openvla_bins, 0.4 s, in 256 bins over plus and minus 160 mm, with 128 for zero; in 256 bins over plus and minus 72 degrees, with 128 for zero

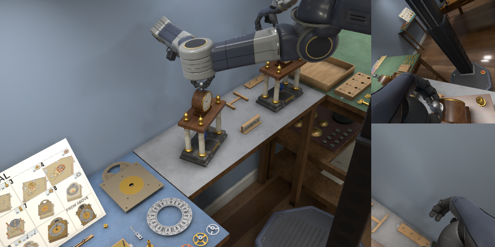R 345 -392 1630, 7 77 64, -68 -43 59, 56, tips 15 11 125, 24 82 125, 6 82 125, -10 40 66, -22 39 59. L 54 -141 1360, 6 76 64, -100 4 6, 15, tips 17 -32 124, 23 -63 125, 6 -62 124, -11 -43 56, -22 -42 51. Base. Camera 1889, -7 -77 -63

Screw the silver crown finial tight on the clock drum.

128 128 128 128 128 128 151 128 128 128 128 128 128 128 128 128 128 128 128 128 128 128 128 128 128 128 135 133 2 126 127 129 128 128 128 128 128 128 128 128 128 128 128 128 128 128 128
